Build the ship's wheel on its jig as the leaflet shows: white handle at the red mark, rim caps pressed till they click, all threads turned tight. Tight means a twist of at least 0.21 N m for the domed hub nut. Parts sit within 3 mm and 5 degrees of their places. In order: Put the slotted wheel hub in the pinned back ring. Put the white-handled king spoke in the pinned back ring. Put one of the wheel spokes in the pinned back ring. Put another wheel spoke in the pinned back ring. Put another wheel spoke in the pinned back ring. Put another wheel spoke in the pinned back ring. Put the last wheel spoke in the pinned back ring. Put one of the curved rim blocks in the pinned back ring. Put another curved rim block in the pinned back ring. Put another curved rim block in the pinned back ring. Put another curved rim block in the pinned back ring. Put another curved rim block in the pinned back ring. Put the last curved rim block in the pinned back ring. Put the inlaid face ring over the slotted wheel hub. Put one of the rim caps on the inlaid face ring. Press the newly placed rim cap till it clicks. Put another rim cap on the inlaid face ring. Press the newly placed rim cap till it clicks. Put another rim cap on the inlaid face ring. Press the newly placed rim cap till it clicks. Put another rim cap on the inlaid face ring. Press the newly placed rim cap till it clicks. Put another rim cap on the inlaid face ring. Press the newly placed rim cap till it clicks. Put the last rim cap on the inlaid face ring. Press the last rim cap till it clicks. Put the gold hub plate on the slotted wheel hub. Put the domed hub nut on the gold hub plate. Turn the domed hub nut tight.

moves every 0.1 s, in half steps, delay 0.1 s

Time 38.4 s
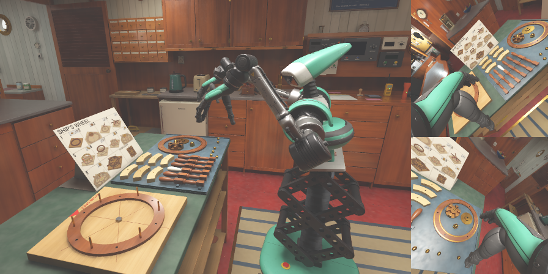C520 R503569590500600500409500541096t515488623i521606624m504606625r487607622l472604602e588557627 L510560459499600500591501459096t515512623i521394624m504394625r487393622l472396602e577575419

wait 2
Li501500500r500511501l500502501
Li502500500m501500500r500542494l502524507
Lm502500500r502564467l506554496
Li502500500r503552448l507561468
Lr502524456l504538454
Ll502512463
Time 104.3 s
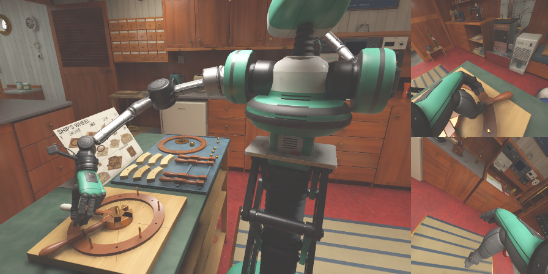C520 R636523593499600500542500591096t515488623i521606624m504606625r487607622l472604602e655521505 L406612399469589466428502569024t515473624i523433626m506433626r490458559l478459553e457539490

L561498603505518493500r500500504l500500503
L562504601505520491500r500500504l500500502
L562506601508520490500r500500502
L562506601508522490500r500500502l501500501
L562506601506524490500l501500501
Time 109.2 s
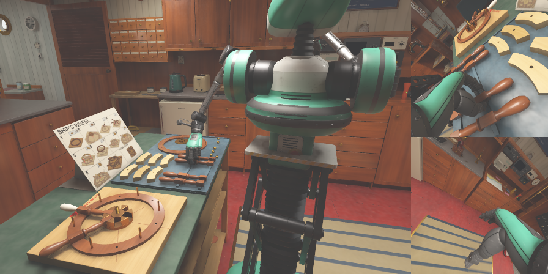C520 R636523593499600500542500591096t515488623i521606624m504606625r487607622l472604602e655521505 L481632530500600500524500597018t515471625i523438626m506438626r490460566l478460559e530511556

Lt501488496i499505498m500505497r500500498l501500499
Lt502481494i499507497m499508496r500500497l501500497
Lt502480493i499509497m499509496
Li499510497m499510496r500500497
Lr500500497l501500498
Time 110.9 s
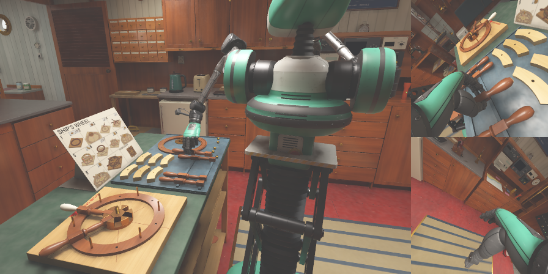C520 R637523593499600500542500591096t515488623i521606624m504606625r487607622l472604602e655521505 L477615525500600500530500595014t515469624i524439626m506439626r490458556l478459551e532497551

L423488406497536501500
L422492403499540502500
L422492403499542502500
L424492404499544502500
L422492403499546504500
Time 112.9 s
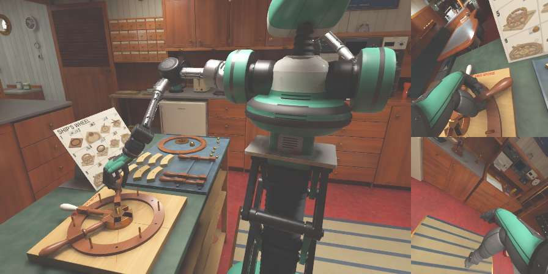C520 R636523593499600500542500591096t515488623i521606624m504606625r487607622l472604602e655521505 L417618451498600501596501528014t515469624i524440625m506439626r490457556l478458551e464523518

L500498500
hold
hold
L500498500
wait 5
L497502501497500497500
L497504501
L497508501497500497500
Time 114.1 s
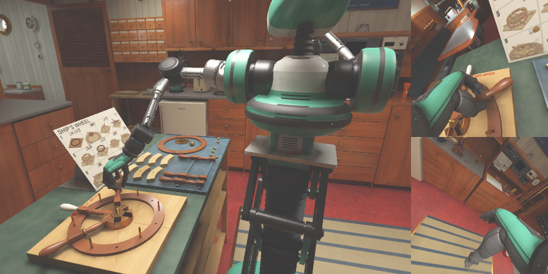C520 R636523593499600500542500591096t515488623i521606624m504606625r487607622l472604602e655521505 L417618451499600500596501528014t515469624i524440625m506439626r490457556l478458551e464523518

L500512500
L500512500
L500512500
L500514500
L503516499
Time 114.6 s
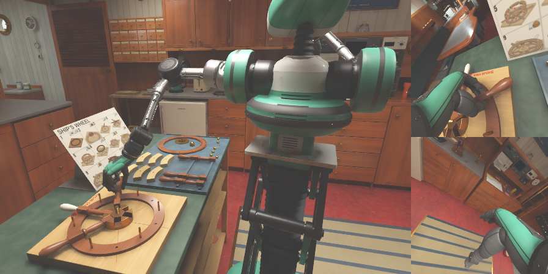C520 R636523593499600500542500591096t515488623i521606624m504606625r487607622l472604602e655521505 L416621451500600498596500528014t515469624i524440625m506439626r490457556l478458551e464524517

L501516498
L501516498
L500512500
L500508500
hold
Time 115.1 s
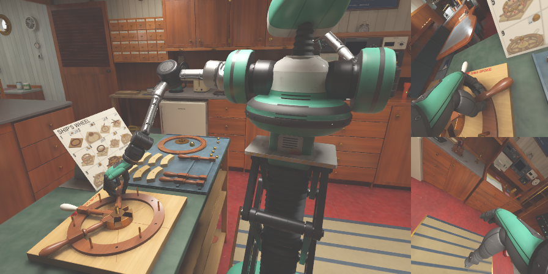C520 R636523593499600500542500591096t515488623i521606624m504606625r487607622l472604602e655521505 L416625451501600499596500528014t515469624i524440625m506439626r490457556l478458551e463525515

hold
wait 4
L503498499
L503496499
hold
hold
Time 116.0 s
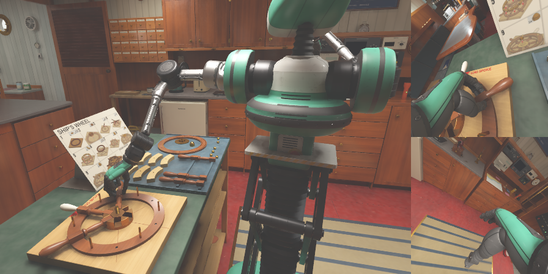C520 R636523593499600500542500591096t515488623i521606624m504606625r487607622l472604602e655521505 L417626451500600498596500528014t515469624i524440625m506439626r490457556l478458551e463526515

L500502500
hold
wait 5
Lt501490498i499505499m500505498
Lt500499500i500501500m500501500
Lt500501500i500499500m500499500
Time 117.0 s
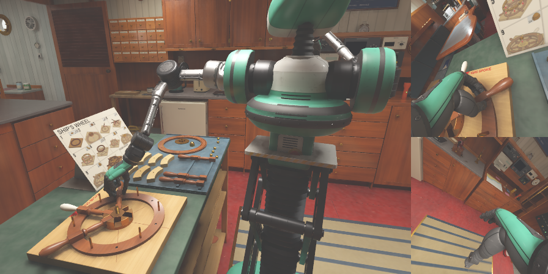C520 R636523593499600500542500591096t515488623i521606624m504606625r487607622l472604602e655521505 L417626451500600498596500528015t515469624i524439625m506439626r490457556l478458551e463526515

Lt500501500i500498500m500498500
Lt500501500i500497500m500498500
Lt500502500i500497500m500497500
Lt500504500i500497500m500496500
Lt500502500i500497500m500496500r500501502l500500502
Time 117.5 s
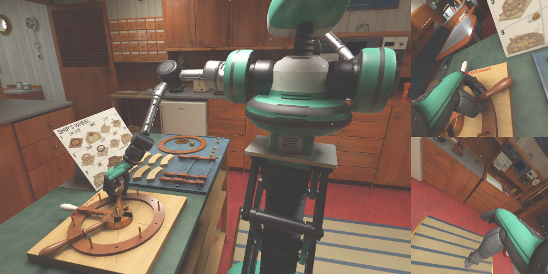C520 R636523593499600500542500591096t515488623i521606624m504606625r487607622l472604602e655521505 L417626451500600498596500528021t515472625i524436626m506436626r490457556l478458551e463526515

Lr500502504
Lr501503505l501502505
Lr500501506l500501503
Lr500500504l501503504
Lr500499503l501501503
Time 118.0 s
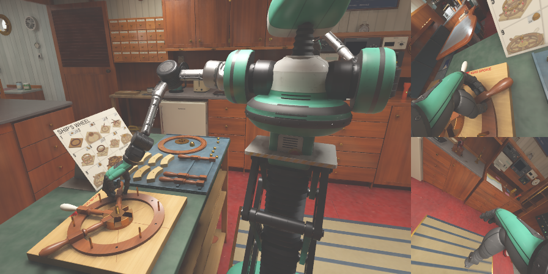C520 R636523593499600500542500591096t515488623i521606624m504606625r487607622l472604602e655521505 L417626451500600498596500528026t515474625i524433626m506433626r490459562l478460556e463526515

Lr500500502
Lr500500502l500500502
hold
Lr500501501l500500501
L500484500
L502454501
L510432513500496500500
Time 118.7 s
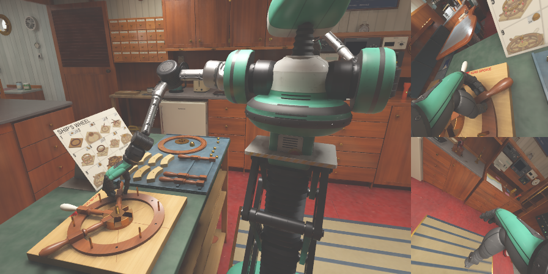C520 R636523593499600500542500591096t515488623i521606624m504606625r487607622l472604602e655521505 L417625451501600499596500528026t515474625i524433626m506433626r490460566l479461559e463525516

L525422535502492501500
L544438562502484501500e551430563
L563470587500476500500
L574496602501472498500
L577508605501468498500
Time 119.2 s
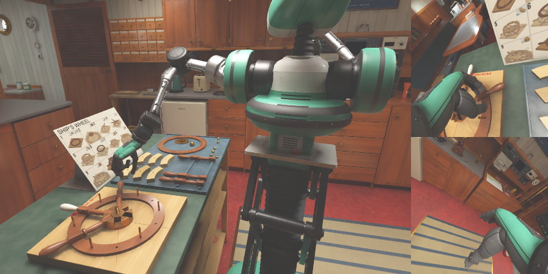C520 R636523593499600500542500591096t515488623i521606624m504606625r487607622l472604602e655521505 L425610463500600499592501538026t515474625i524433626m506432626r490460566l479461559e474511530

L577510607501464498500
L577510607501462498500
L579510606501460498500
L579510606501458498500
L579510606501458498500
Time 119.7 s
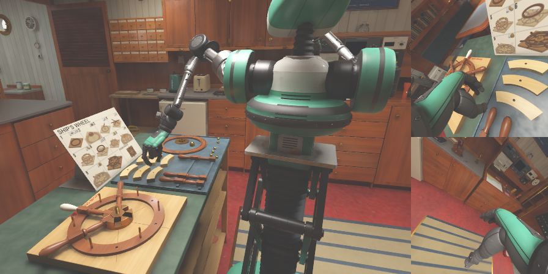C520 R636523593500600500542500591096t515488623i521606624m504606625r487607622l472604602e655521505 L446611490500600499575500566026t515474625i524433626m506432626r490460566l479461559e499499545

L578510608501460498500
L578510608503460499500
L578510608503462499500
L577510605501466498500e569504505
L574510602501468498500
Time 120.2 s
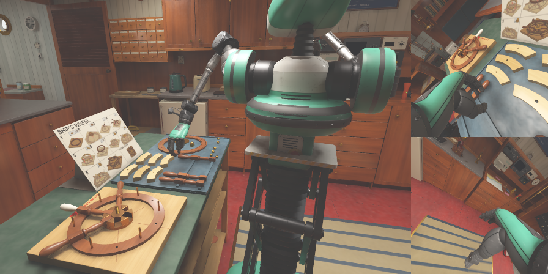C520 R636523593499600500542500591096t515488623i521606624m504606625r487607622l472604602e655521505 L466614517500600500546500589026t515474625i524433626m506432626r490460566l479461559e525496551

L568514595501474498500
L560520583501480498500
L543530562501486498500
L524540537503490499500
L509536516
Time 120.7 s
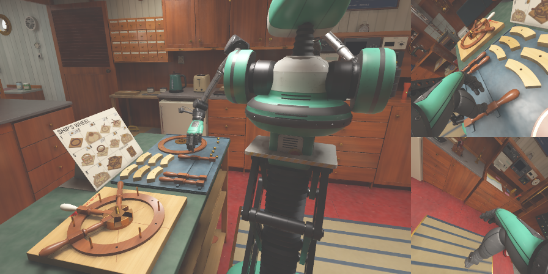C520 R636523593499600500542500591096t515488623i521606624m504606625r487607622l472604602e655521505 L483618539500600499527501596026t515474625i524433626m506433626r490460566l479461559e536501552

L502520505
hold
hold
hold
hold
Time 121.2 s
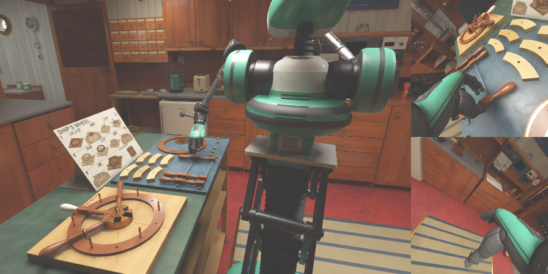C520 R636523593499600500542500591096t515488623i521606624m504606625r487607622l472604602e655521505 L484623542500600500524500597026t515474625i524433626m506432626r490460566l479461559e535505554

hold
hold
L500508500
L500516500
L500524500
L500526500
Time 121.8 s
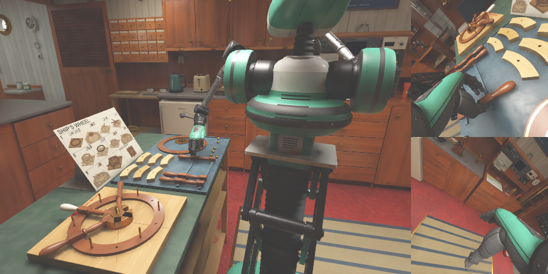C520 R636523593499600500542500591096t515488623i521606624m504606625r487607622l472604602e655521505 L484626542500600500524500597026t515474625i524433626m506432626r490460566l479461559e535506554

L498524499
L500518500
L501512498
L500508500
hold
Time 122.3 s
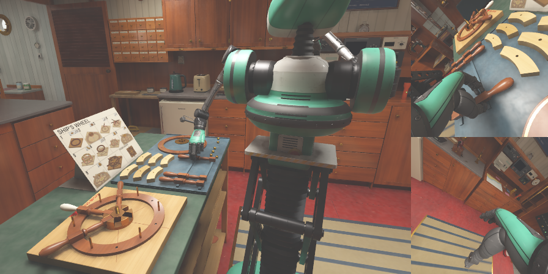C520 R636523593499600500542500591096t515488623i521606624m504606625r487607622l472604602e655521505 L484631542500600500524500597026t515474625i524433626m506432626r490460566l479461559e534511555

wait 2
Lt500493500i500506500m500507500
hold
Lt500493499i500506499m500507499
Lt500498499i499502500m500502499
Lt501491497i499504499m500505498l500500499
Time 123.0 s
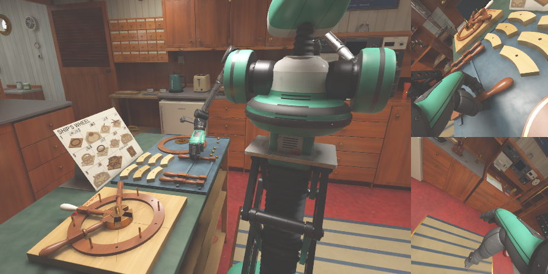C520 R636523593499600500542500591096t515488623i521606624m504606625r487607622l472604602e655521505 L484631542500600500524500597017t515470625i524438626m506438626r490460566l479461559e533512556

Lt502483495i498507498m500507497r500500497l501500498
Lt502479493i498510497m499510496l501500497
Lr500500497
Lr500500497l501499497
Lr500500497
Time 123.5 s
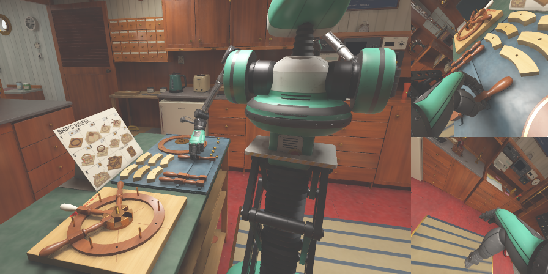C520 R636523593499600500542500591096t515488623i521606624m504606625r487607622l472604602e655521505 L484631542500600500524500597014t515468624i523438626m506438626r490460563l479461557e533512556

Lr500500497l500500498
Lr500500497l500500498
hold
hold
L501472498t501481494r500499498l500499498
L500442496500496500500
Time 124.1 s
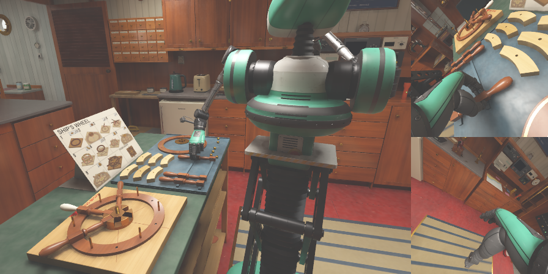C520 R636523593499600500542500591096t515488623i521606624m504606625r487607622l472604602e655521505 L484631542500600500524500597014t515468624i523438626m506438626r490460558l479460553e533512556

L497422480500486500500
L491418456498472499500r499499499l500499499
L485440423498456499500
L480468398498442499500
L478486391497434501500r500498499
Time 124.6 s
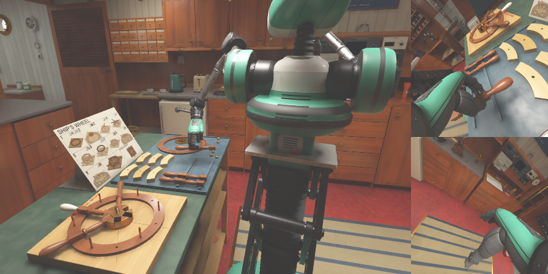C520 R637523593499600500542500591096t515488623i521606624m504606625r487607622l472604602e655521505 L483614533500600500505500600014t514468624i523438626m506438626r490459556l478459551e531497551

L478492395497432501500
L480494402500432500500
L482494407500434500500
L485494411497434501500
L484494414497432501500
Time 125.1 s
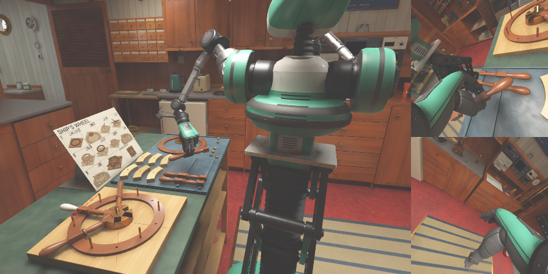C520 R636523593499600500542500591096t515488623i521606624m504606625r487607622l472604602e655521505 L477611506501600500446501584014t514468624i523438626m506438626r490457556l478459551e508495547

L483494416498432499500
L482496418500434500500
L484496419500434500500
L484496421498434499500
L484494421498434499500
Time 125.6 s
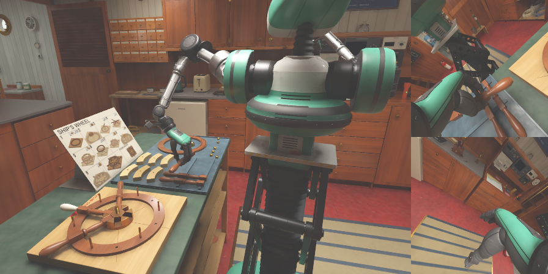C520 R636523593499600500542500591096t515488623i521606624m504606625r487607622l472604602e655521505 L473610483502600499407502536014t514468624i523438626m506438626r490457556l478459551e485501537

L484494419499434502500
L484496419499432502500
L485496417500432500500
L484496414500434500500
L483496412500434500500
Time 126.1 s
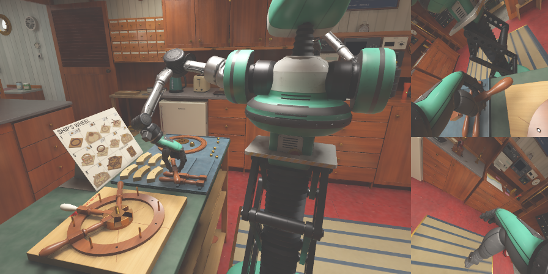C520 R636523593499600500542500591096t515488623i521606624m504606625r487607622l472604602e655521505 L468609462503600500403503474014t514468624i523438626m506438626r490457556l478459551e467516522

L482496409500434500500
L483494405500434500500
L481494398502432501500
L481496394501434503500
L481498390499440502500e501540365
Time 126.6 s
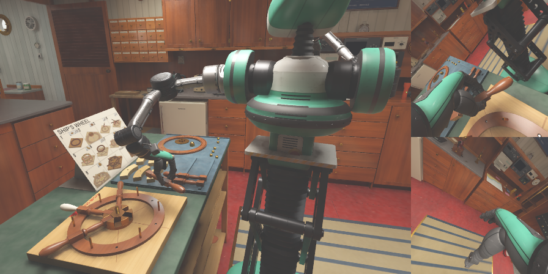C520 R636523593499600500542500591096t515488623i521606624m504606625r487607622l472604602e655521505 L463608438504600502437504423014t514468624i523438626m506438626r490457556l478459551e457538495

L482502392500448500500e508506368
L483514410499464502500t501482494i499510496e512486387
L487530433499480502500e516486414
L490542464499492502500e515500446
L494544487e510502469
